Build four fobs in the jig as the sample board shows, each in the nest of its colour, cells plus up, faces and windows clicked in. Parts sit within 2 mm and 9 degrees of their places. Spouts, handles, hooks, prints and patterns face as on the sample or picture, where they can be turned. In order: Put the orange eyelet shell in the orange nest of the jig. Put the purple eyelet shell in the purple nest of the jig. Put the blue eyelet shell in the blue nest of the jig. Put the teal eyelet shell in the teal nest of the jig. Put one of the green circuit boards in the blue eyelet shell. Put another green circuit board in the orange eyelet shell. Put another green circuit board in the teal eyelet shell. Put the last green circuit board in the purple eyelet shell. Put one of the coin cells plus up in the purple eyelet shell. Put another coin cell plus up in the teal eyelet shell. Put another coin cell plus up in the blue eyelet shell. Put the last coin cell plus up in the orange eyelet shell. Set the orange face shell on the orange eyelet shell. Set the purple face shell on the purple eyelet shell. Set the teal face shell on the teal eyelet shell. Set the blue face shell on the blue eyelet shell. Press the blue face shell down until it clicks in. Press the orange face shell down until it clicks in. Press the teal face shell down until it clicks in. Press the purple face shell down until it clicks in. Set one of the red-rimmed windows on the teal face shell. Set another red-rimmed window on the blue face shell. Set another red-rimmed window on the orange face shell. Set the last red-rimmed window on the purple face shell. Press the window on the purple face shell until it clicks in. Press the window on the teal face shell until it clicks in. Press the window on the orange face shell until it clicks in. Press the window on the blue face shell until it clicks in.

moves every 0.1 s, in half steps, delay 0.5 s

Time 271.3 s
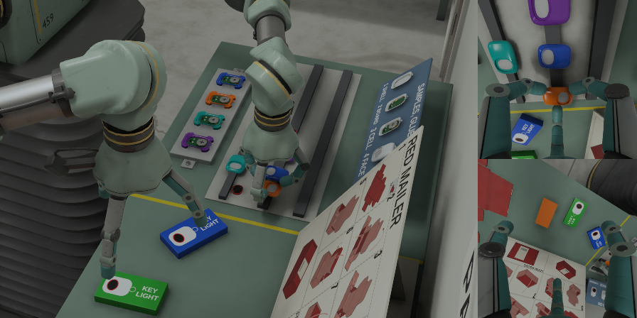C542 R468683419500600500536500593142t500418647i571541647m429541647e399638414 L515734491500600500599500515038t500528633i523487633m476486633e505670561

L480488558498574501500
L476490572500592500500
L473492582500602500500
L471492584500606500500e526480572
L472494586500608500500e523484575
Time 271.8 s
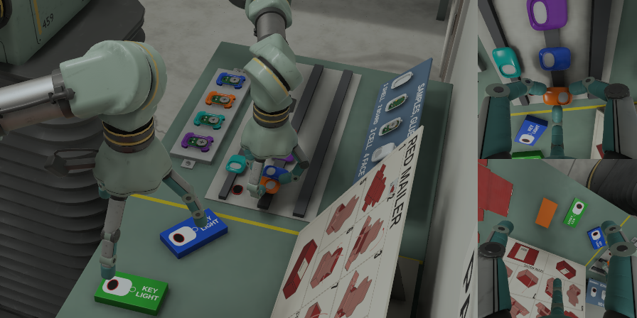C542 R468683419500600500536500593142t500418647i571541647m429541647e399638414 L514732494500600500600500501038t500528633i523487633m476486633e507669564

L469496585501610502500
L469496585501610502500
L471496584500610500500
L471498584500608500500
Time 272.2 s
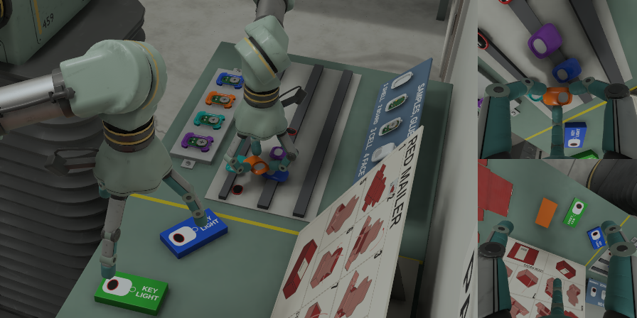C542 R468683419500600500536500593142t500418647i571541647m429541647e399638414 L510731507501600500584499446038t500528633i523487633m476486633e513665577

L471498584502608499500
L471500584502608501500
L471500584502610501500
L471502584501610502500
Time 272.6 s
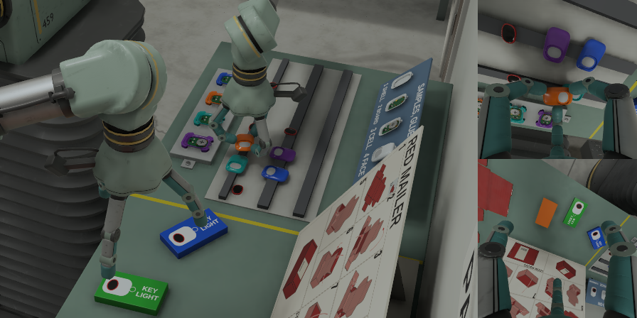C542 R468683419500600500536500593142t500418647i571541647m429541647e399638414 L505731521500600499533499406038t500528633i523487633m476486633e516661590

L471502584500610500500
L471502584500608500500
L472504580500604500500
L474504573500594500500
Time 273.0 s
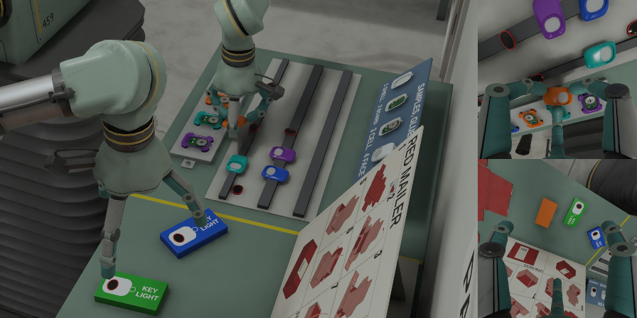C542 R468683419500600500536500593142t500418647i571541647m429541647e399638414 L500731535500600500469500405038t500528633i523487633m477486633e517656602

L480508556501574502500
L487510540500552500500
L492514523500530500500
L497514511
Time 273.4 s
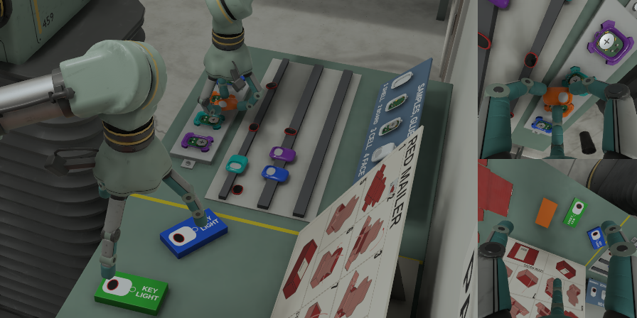C542 R468683419500600500536500593142t500418647i571541647m429541647e399638414 L495732550501600500418500443038t500528633i523487633m477486633e516651613

L497512505
L499510502
L498506501
hold
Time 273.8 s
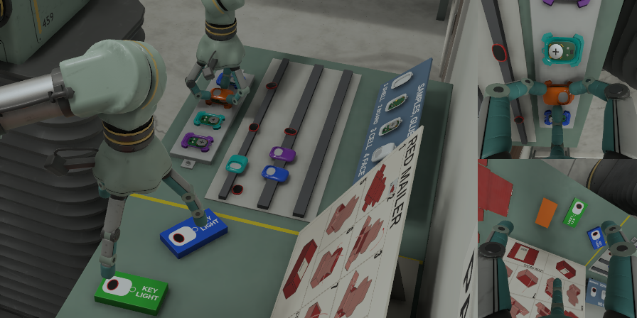C542 R468683419500600500536500593142t500418647i571541647m429541647e399638414 L493734558500600499403500477038t500528633i523487633m477486633e515649619

hold
L499498502
hold
Lt500496498i495503498m505502498
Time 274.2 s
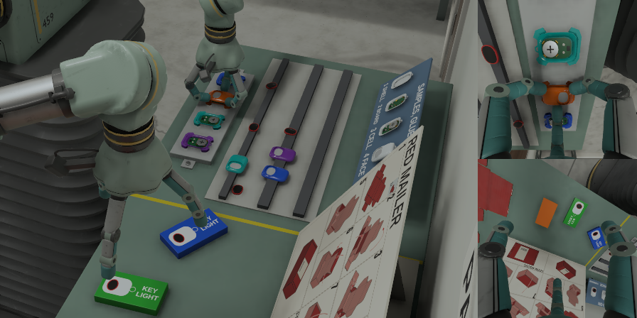C542 R468683419500600500536500593142t500418647i571541647m429541647e399638414 L492736558500600499402500479038t500528633i523487633m477486633e515650619

Lt500499499i498501499m502501499
Lt500501500i501500500m499500500
Lt500503500i502499500m498499500
Lt500504500i503498500m496498500
Li505497500
Li503498500
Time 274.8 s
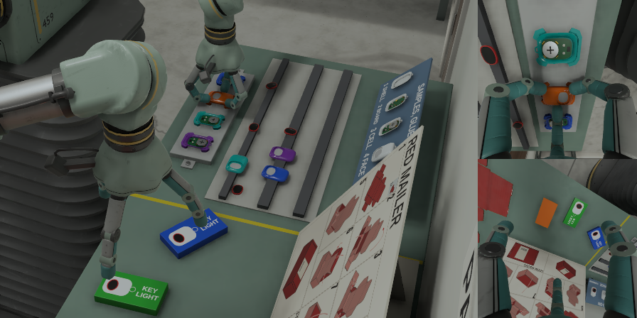C542 R468683419500600500536500593142t500418647i571541647m429541647e399638414 L492736558500600500402500479038t500528633i523487633m477486633e515650619

hold
hold
L499494502
L499490502
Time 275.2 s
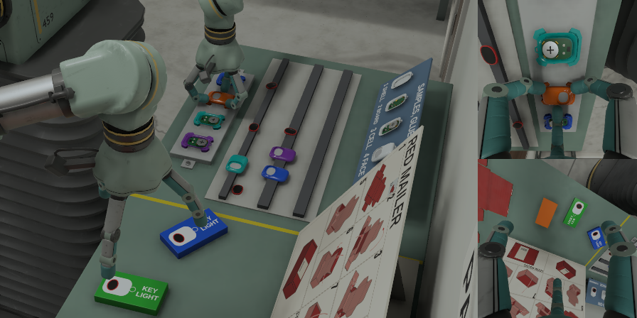C542 R468683419500600500536500593142t500418647i571541647m429541647e399638414 L492736558500600500402500479045t500532633i526485633m474485633e515650619

L499486502
L500484500
L507480489
L518478476
L535480452
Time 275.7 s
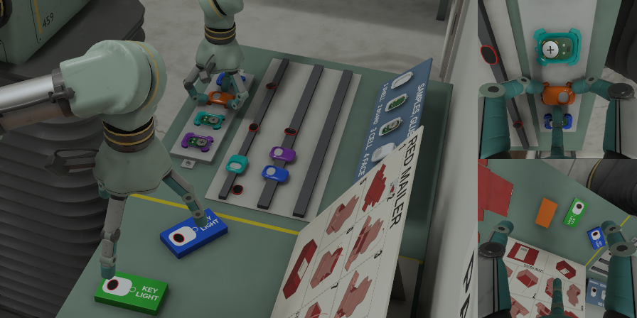C542 R468683419500600500536500593142t500418647i571541647m429541647e399638414 L492736558500600500402500478047t500532633i528484633m473484633e515650619

L552484430
L566488409500502500500
L573490398
L576494393
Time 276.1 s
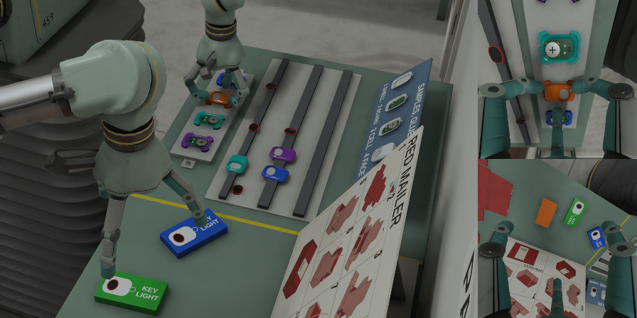C542 R468683419500600500536500593142t500418647i571541647m429541647e399638414 L494733556500600500402500478047t500532633i528484633m473484633e515648618

L577496395
L574500400
L568502408
L552510430
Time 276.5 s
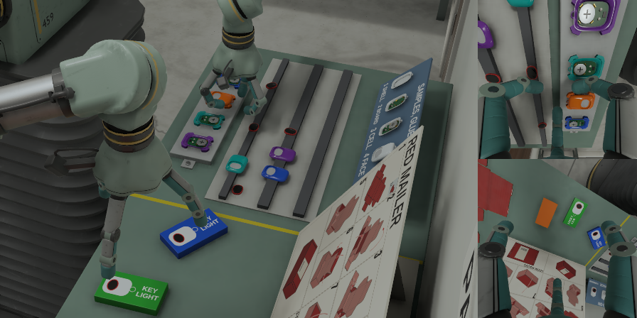C542 R468683419500600500536500593142t500418647i571541647m429541647e399638414 L504731542500600500402500479047t500532633i528484633m473484633e516646606

L535512452
L520510475499502498500
hold
hold
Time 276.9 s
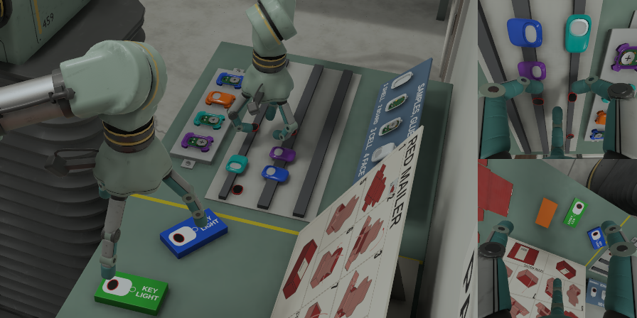C542 R468683419500600500536500593142t500418647i571541647m429541647e399638414 L517731523500600500402500479047t500532633i528484633m473484633e516648590

L499498502
hold
L499500502
L499506502
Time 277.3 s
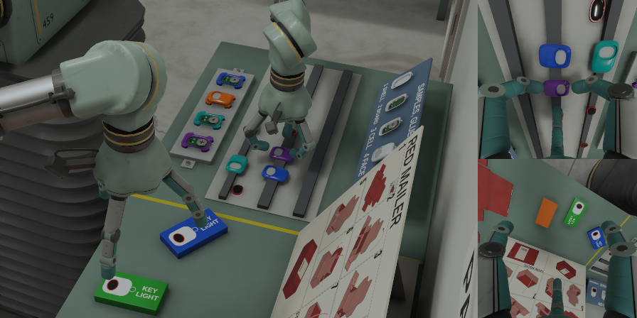C542 R468683419500600500536500593142t500418647i571541647m429541647e399638414 L522733517500600500402500480047t500532633i528484633m473484633e514651583

L499512502500498500500
L499518502
L499518502
L499516502
L499512502
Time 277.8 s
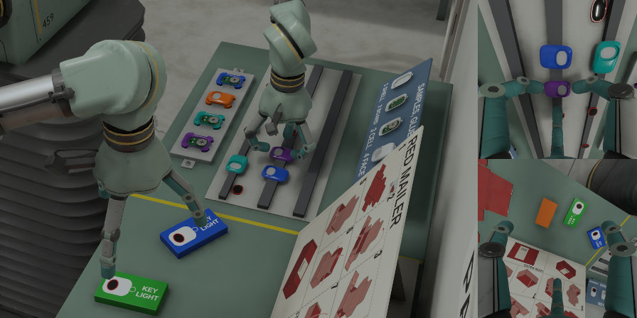C542 R468683419500600500536500593142t500418647i571541647m429541647e399638414 L522734517500600500402500480047t500532633i528484633m473484633e514651583

hold
hold
hold
Lt500496500i497502499m504502500
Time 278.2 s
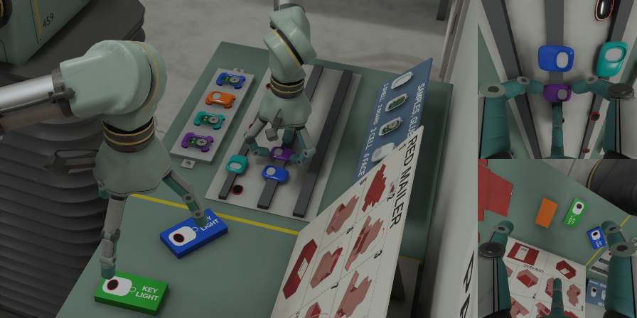C542 R468683419500600500536500593142t500418647i571541647m429541647e399638414 L522737517500600500402500479047t500532633i528484633m473484633e514653582

Lt500495500i496502499
Lm504502500
Lt500495500i496502500m504502500
Lt500494500i496502500m504502500
Lt500499499i499501499m501501499
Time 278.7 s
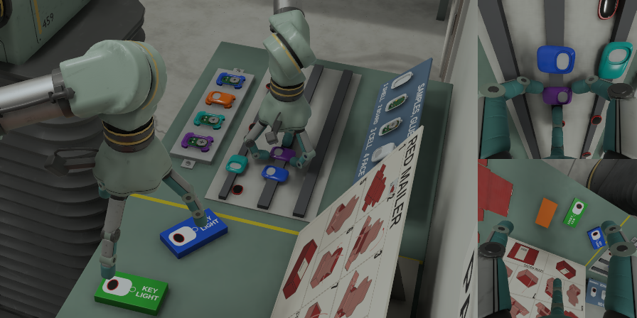C542 R468683419500600500536500593142t500418647i571541647m429541647e399638414 L522738517500600500402500479046t500531633i527484633m473485633e514654582

Lt500497497i496503497m504503497
Lt500496497i494504496m506504496
hold
L499494502
